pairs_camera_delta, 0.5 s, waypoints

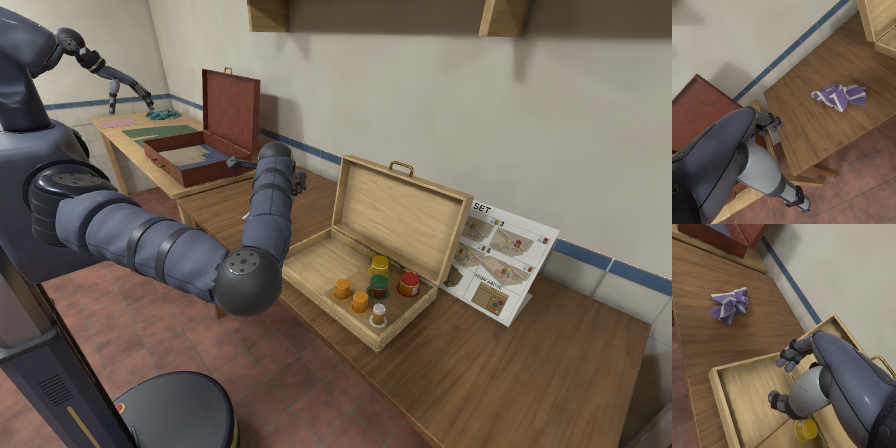R -135 -58 870, -1 75 66, 7 -65 75, 34, tips 15 23 124, 24 71 126, 7 72 125, -10 40 66, -21 39 60. L -693 -393 1076, -2 86 51, -75 33 -57, 96, tips 15 12 123, 21 -106 124, 4 -106 125, -13 -107 122, -28 -104 102. Base. Camera 708, 2 -86 -51

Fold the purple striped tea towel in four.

R: position x=+0 y=+0 z=-1 rotation rx=+0.1 ry=+0.0 rz=+0.0 thumb thumb_x=-1 thumb_y=+0 thumb_z=+0 index index_x=+0 index_y=+0 index_z=+0 middle middle_x=+0 middle_y=+0 middle_z=+0 ring ring_x=+0 ring_y=+0 ring_z=+0 little little_x=+0 little_y=+0 little_z=+0 | L: position x=+1 y=+0 z=+0 rotation rx=+0.0 ry=+0.0 rz=+0.1 | base forward=+0 left=+0 turn_left=+7.0
